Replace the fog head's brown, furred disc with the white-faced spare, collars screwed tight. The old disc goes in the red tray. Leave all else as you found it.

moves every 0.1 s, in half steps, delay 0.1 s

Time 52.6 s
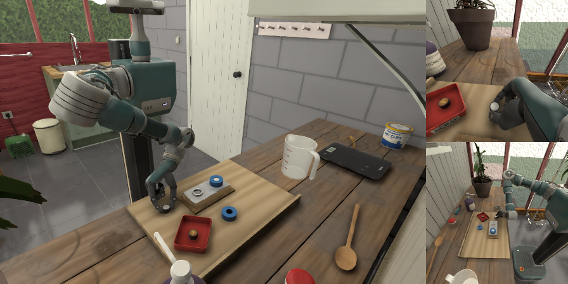C527 R473622380530580448414498448008t515530624i516563625m507544566r490541558l479540553e432542375

R536456524499486498500r500501498
R556454535499482498500e540456524
R567458542500480500500m500501498r499501499l500501499e556446535
R570468543498480501500e555462533
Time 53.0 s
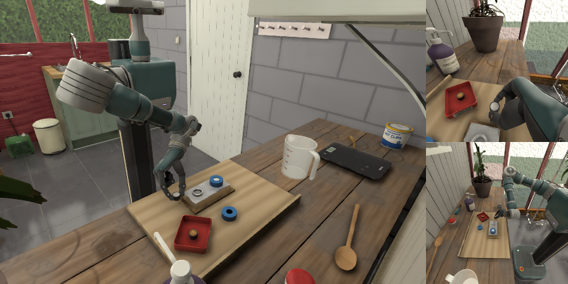C527 R482613385536580452421499439008t515530624i516563625m507544564r490542556l478541551e436536378

R564482540500482500500e546486528
R547498530499488498500
R525512518499492498500
R509514507
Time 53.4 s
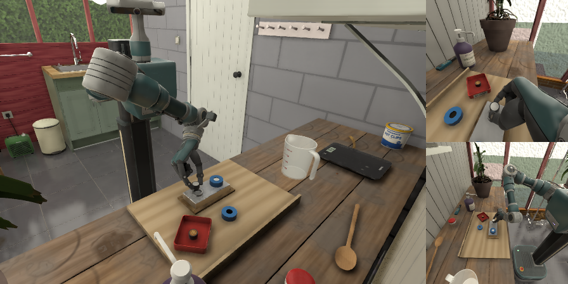C527 R494610393541580455428498431009t515530624i516563625m507545562r490542556l478542551e446531384

R502508504500498500500
hold
hold
hold
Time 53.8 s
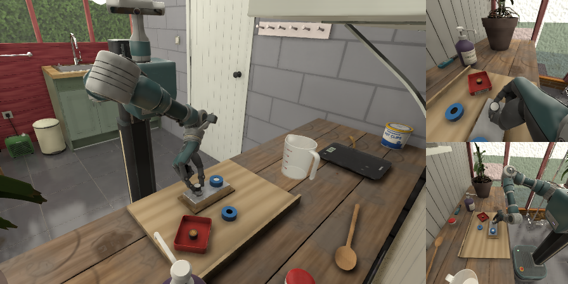C527 R495612393541580456429498430009t515530624i516563625m507545562r490542556l478542551e448532384

R501502502
R501508502
R500512504
R500512504
R499512503
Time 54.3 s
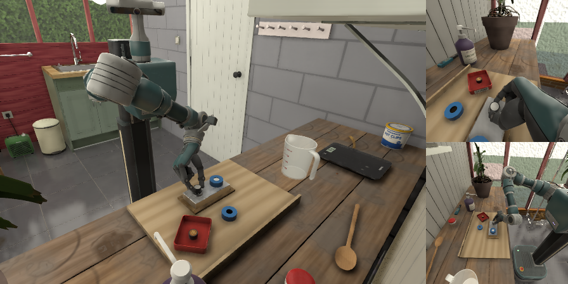C527 R495614393541580456429498430009t515530624i516563625m507545562r490542556l478542551e448533384

R501512502
hold
hold
hold
Rt500509498i501491498r500501500
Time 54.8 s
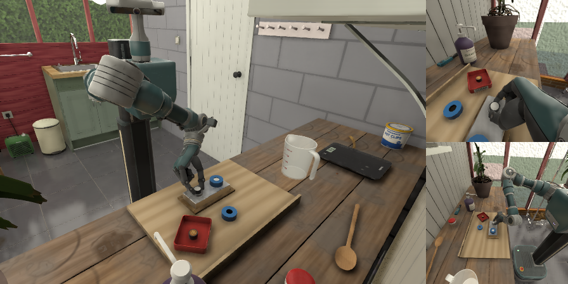C527 R495615393542579456429498430008t516530624i516563625m507545562r490542556l478542551e449535384

R501502502t499500500i500500501r500500499
Rt500499500i500501500r500499500
R498500501t500499500i500502500r500499500
R497488503t500499499i500503499
R496472506t500498500i500503500r500501500
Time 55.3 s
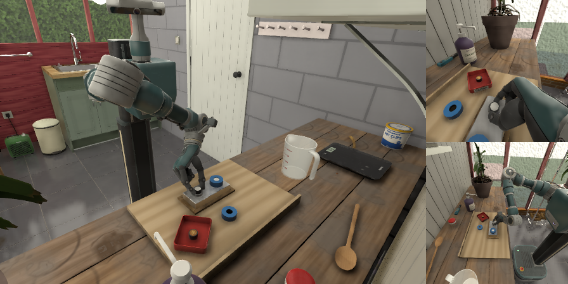C527 R495615393541580456429498430012t515528624i516565626m507545562r490541556l478542551e449535384

R490456513t500492500i500508500m500499504r500500503l500498503e489464505
R486452519t500491500i500509500m500499506r500499504l500499503e494444516
R489468515m500500506r500499507l501498505e501458517
Rm500500506l501500503e500482506
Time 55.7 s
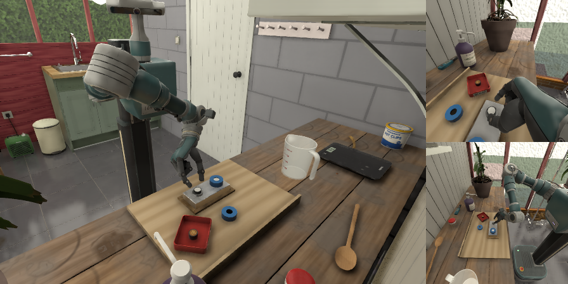C527 R493607395542580456429498430021t515522624i516572626m507544566r490541558l478541553e447527386

Rm499500506r500500503l500500503
Rr500500502l500500502
Ri499500500r500500502
Rt500496501i500505501m500500505
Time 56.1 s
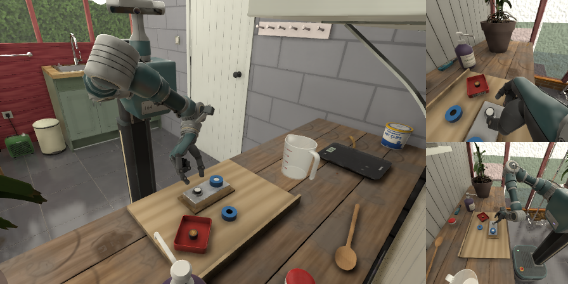C527 R493606396541580456429498430026t515519624i516576625m506544573r490540563l478540557e447525387

Rt499487502i501512502m499504522
Rt500477501i505522500m499525543r500500501l501499501
Rt500475499i505521499m500548544
Rt500482497i503517497m501557527
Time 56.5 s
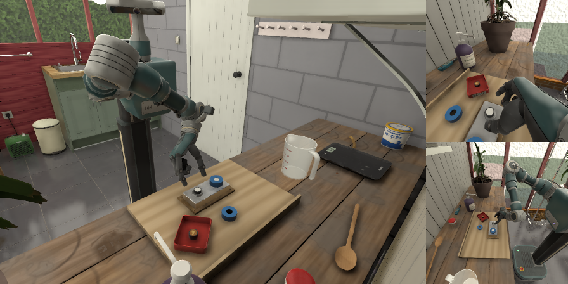C527 R493606396541580456429498430059t515501626i518593627m505555608r490540565l479539558e447525387

Ri504509498l500500501
Rm501519500
Ri503501500
R503496501501498502500t500502501i501497501m500496500
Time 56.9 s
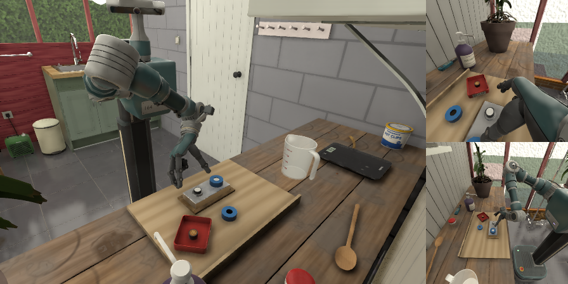C527 R493606396541580456429498430096t515488623i523606624m506604625r490540566l479539559e447525387

R512488493507490506500t500508501i500492501m500489500
R524480484512480512500t500511501i500489501m500487500
R531486476516474517500t500513501i500488500m500487500
R537498474517472519500i500489500m500487501
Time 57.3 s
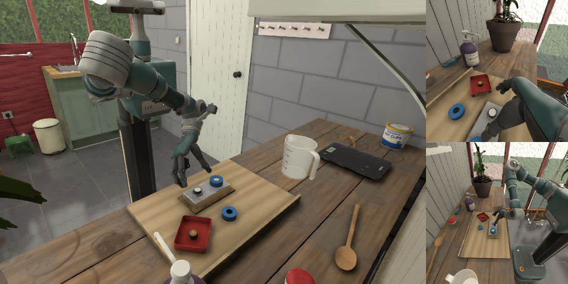C527 R495604394541583463434498425088t515494624i523597626m506595625r490540566l479539559e444522386

R541506472515470520500i500489500m500494500
R541510472513470521500t500503498i500496500m500495500
R539512473513472521500t500508499i500496500m500497500
R539514473512472523500t500501500i500499500m500498500
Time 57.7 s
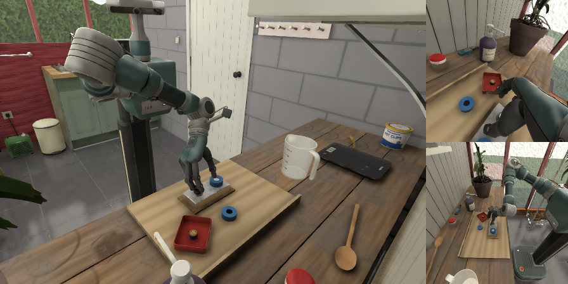C527 R503605388533592481452499412066t515504625i523585626m506585625r490540566l479539559e439522384

R539514475510470524500t500506500i500494499m500495499r500500499l500500499
R542514476509470522500t500504500i500498500m500499500r500500501l501500500
R539516475507472523500t500506500i500499500m500498500r500500499
R539516475505472524500t500502500m500502500r500500501l500500501
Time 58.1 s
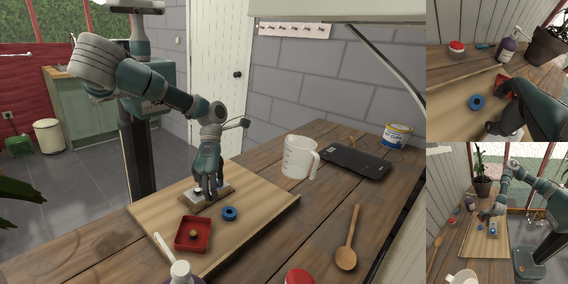C527 R511609382519598494472500404055t515510624i523581625m506580625r490540566l479539559e441524383

R540516477503470523500m500501500
R537516480503472523500
R521510489502484514500
hold
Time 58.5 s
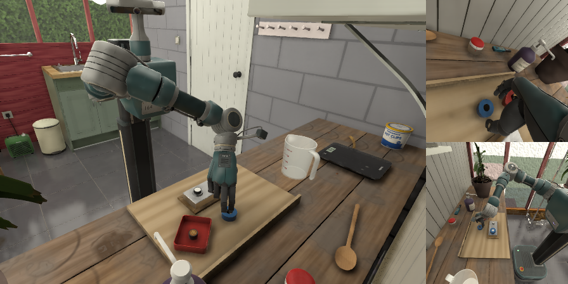C527 R520613376501600500494500400054t515512624i523581625m506581625r490540566l478539560e448528385

hold
hold
R501514502500484500500
R501532502500470500500
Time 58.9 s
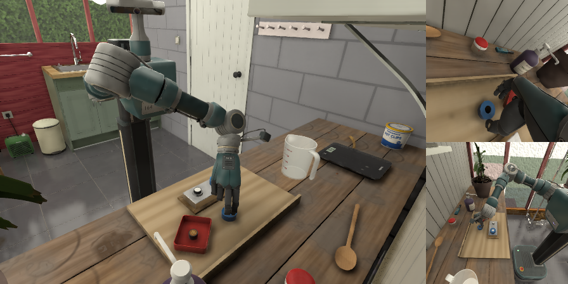C527 R520613376500600500495500400054t515512624i523581625m506581625r490540566l478539560e448528385

R499542503500476500500
R502540504499490498500t500503500i500497500m500498500
R502526504t500505500i500495500m500495500
R499510503
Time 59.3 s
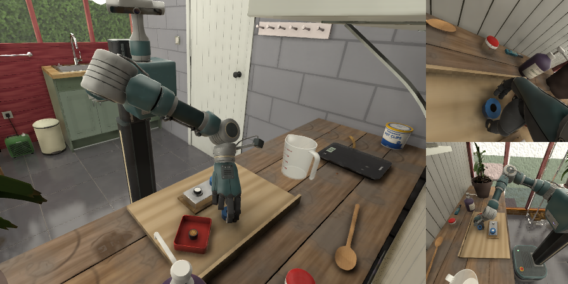C527 R520621376500600500510500401053t515513624i523581625m506581625r490540566l478539560e447532384

R499500503500500500500t500504500i500495500m500495500
Rt500504500i500495500m500495500
Rt500504500i500495500m500495500
Rt500499500i501500500m500499500
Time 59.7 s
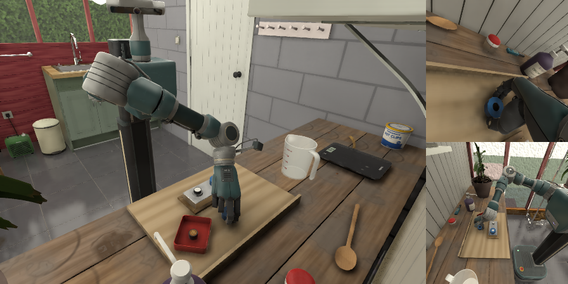C527 R520622376500600500510500401041t515518625i523574625m506574625r490540566l478539560e447533383

R499498503500498500500t501512498i500495499m500496499r500500498l501500499
R497488503500492500500t502526494i499489498m500490497r500500497l501500497e494486500
R495476504500482500500t503535489i498483496m500485495
R491470510500472500500t503532490m500484495r500500497l501500497
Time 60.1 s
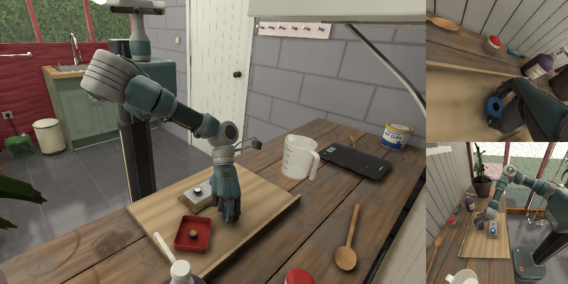C527 R520621376500600501515500401038t515521624i524573625m506574625r490540564l479539558e446532383

R486474512500466500500t503533489i498480495m500482494r500500497l501500497
R480478515500464500500r500500497e450496479
R479482517500462500500i497481495r500500497l500500498e444510474
R479482517500462500500r500500497l500500498e446504479
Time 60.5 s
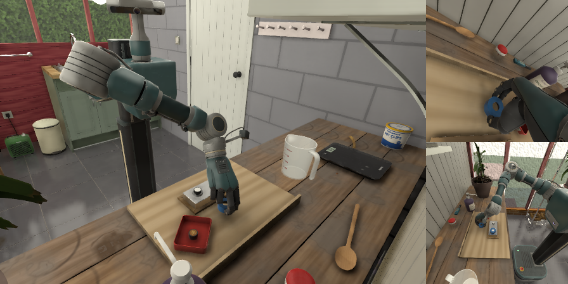C527 R516615379500600500539500408037t515521624i525572625m507573625r490540561l479539555e438528381

R478484515500464500500
R479484517500464500500r500501498l500501498
R477486518502462499500
R476486516502462499500
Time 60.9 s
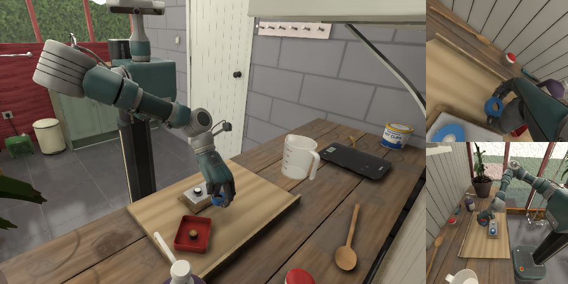C527 R512612382500600500563500422037t515521624i524572625m506573625r490540558l479540552e426527377

R476486516500464500500r499501499l500501499e445508488
R477488518500464500500e444520486
R478490520502462499500
R475490519502462499500r500501499l500501499
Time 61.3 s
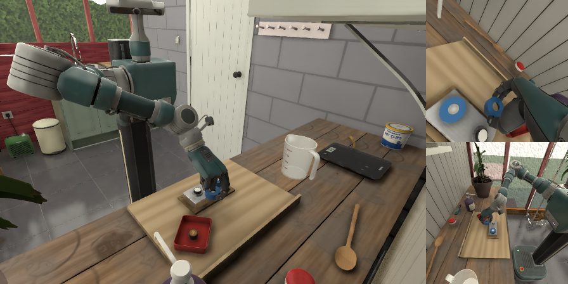C527 R506610385500600500582500443037t515521624i524572625m506573625r490541557l478541551e415528375

R475490519500464500500
R475490519500464500500e455510497
R477492518500462500500e455520495
R475498519500462500500
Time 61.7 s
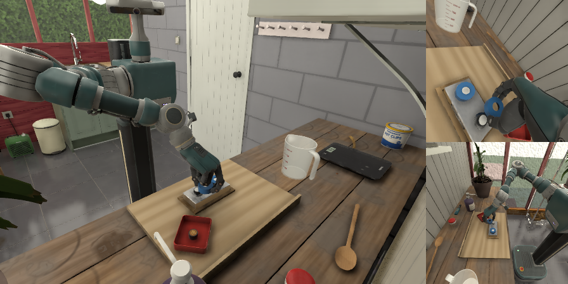C527 R501608389500600500594500467037t515521624i524572625m506573625r490542556l478542551e405529374

R475500519500464500500
R479506517500466500500
R484514513500470500500
R492512508500480500500
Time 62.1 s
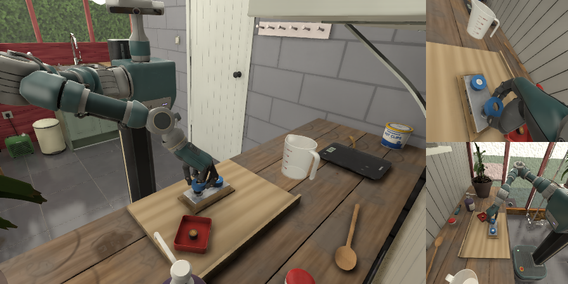C527 R496609392500600500600500493037t515521624i524572625m506573625r490542556l478542551e398531374

hold
hold
hold
R498506505
R499512507501500502500
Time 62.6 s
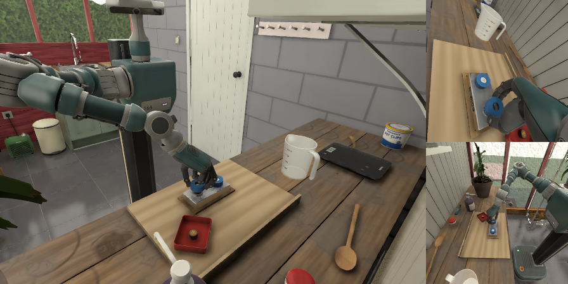C527 R496610392500600500600500499037t515521624i524572625m506573625r490542556l478542551e397532374

R499516507
R500516504
R499516503
R501512502
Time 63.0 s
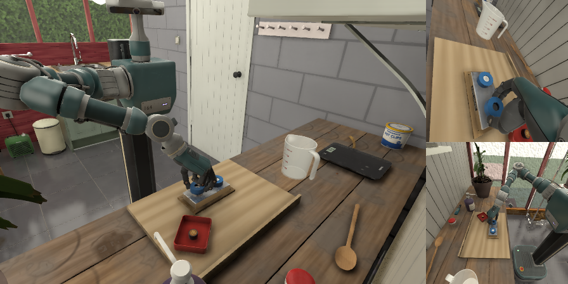C527 R495613393499600501600501499037t515521624i524572625m506573625r490542556l478542551e397534373

hold
Rt505534488m499483494r500501500
hold
hold
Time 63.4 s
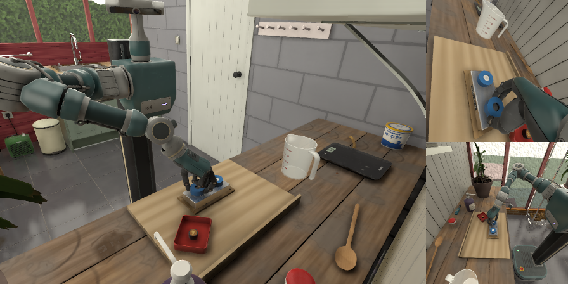C527 R496614393500600500600500499037t515520624i524572625m506573625r490542556l478542551e398534373

R498506505501530502500e493528494
R498506505499560503500t504533490i498483496m500484495e502548490
R499506503498576501500
R499506503498590501500
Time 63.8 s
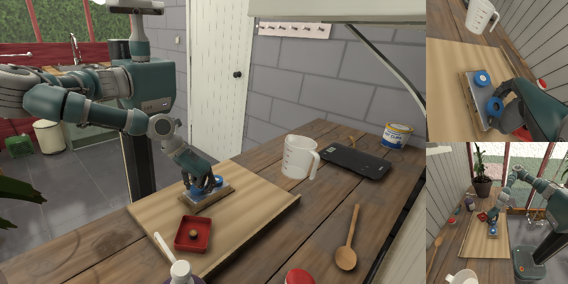C527 R496614393500600501598501478037t515521624i524572625m505573625r490543556l478542551e398539372

R499506503498602501500e576510496
R501504502498610501500t504531490
R501504502499612503500
R501504502499614503500e610510515
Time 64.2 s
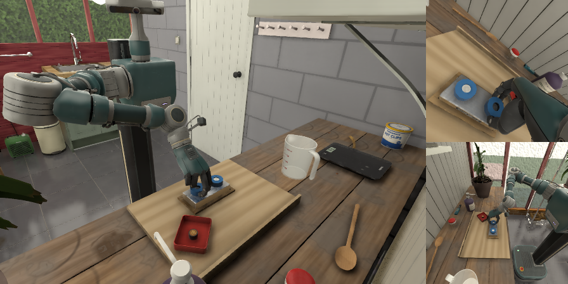C527 R496614393501600501560500420037t515520624i525572625m505572625r490543556l478542551e412542371

R501504502498614501500
R501504502499612503500e600486532
R499502503499612503500e594446543
R501502502497614503500e585442547
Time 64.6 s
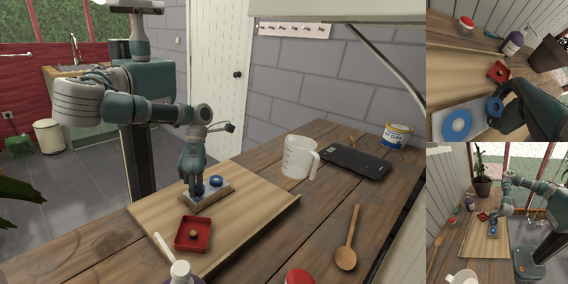C527 R496614392501600501482501402037t515520624i524571625m505572625r490543556l478542551e433542376

R501502502498614501500e563470537
R501500502498614501500
R501500502498614501500
R501502502500614500500
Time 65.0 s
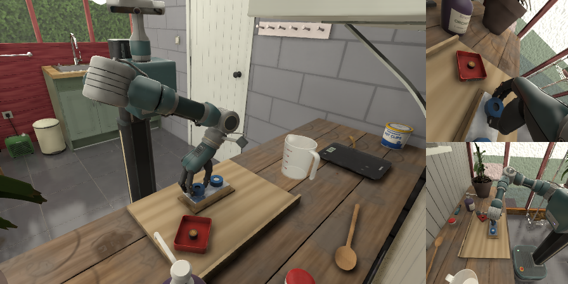C527 R496614392501600500415500447037t514520624i524572625m505572625r490543556l478542551e447535383

R501500502500614500500
R501500502500614500500
R501502502498614501500
R501500502498614501500
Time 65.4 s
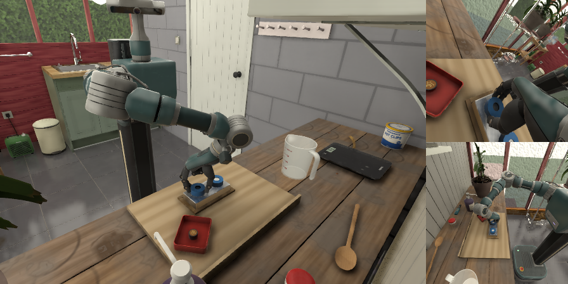C527 R496614392500600500404501528037t515520624i525572625m505573625r490543556l478542551e445542381

R501500502500614500500
R501500502500614500500
R500500500500614500500
R498500501500614500500
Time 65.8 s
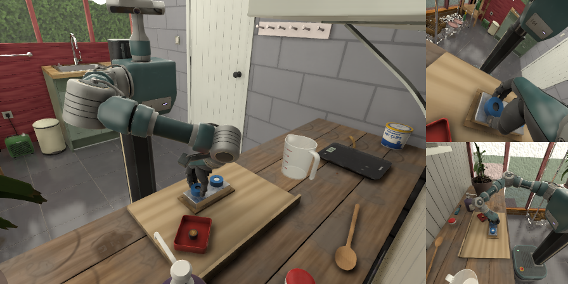C527 R496614392500600499456501590037t515520624i525572625m505573625r490543556l478542551e434545375

R498500501500614500500e402486482
R498500501500614500500
R499502503498614501500t504526493i497486496m500488496
R498502501498608501500t501510498i499495499m500495499
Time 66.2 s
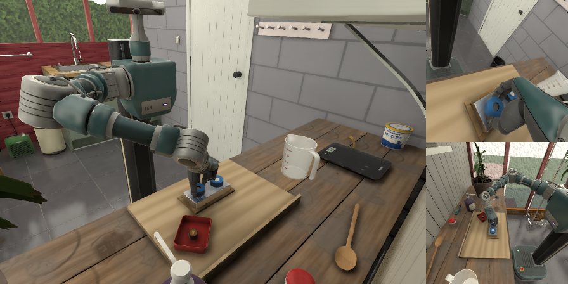C527 R496614392499600500536500593037t515520624i525572625m505572625r490543556l478542551e414542371

R499502503500600500500t500499500i500501500m500501500
R499500503499574498500m500501500
R499500503499534498500t500498500i500501500m500501500
R499500503t501498500i500502500m500501500
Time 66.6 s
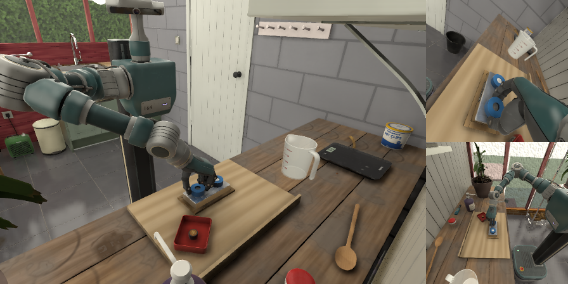C527 R496614392500600500587500549041t514518624i525574626m505575625r490543556l478542551e402533373

R499500503500502500500t501495500i500505500m500504500r500500501l500500501
Rt500493500i499509500m500509500r500499502l500498504
Rt500495500i499506500m501508500r500498506l500499503
Rt500498500m501503500r500499504l500499504
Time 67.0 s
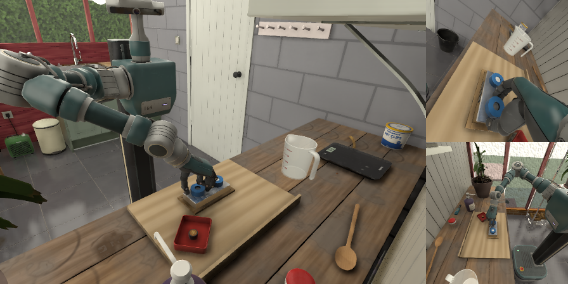C527 R495614392500600501589500545050t515514624i524579626m505579625r490543557l478541552e402531373

R501498502500474500500m501499500
R501498502500434500500i500499500r500498503l501498504
R501498502500404500500r500498504
R503496503502392499500l501499503e571540494
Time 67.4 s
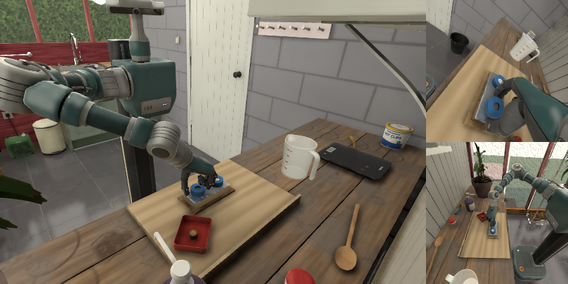C527 R495614392499600500571500570055t515512624i524582626m507582625r490540563l478539557e406540371

R503496503502388499500r500500502
R502496504500388500500r500501501
R500498504500388500500
R500498504500388500500
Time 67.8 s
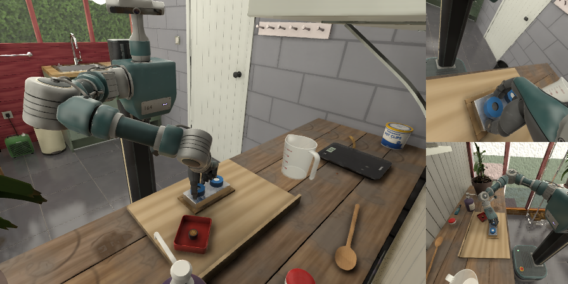C527 R496614392500600500507500600055t515512624i524581626m507582625r490540565l479539559e421544372

R501500502500388500500
R501500502498388501500e582492531
R501500502498386501500
R501498502497386499500e556470531
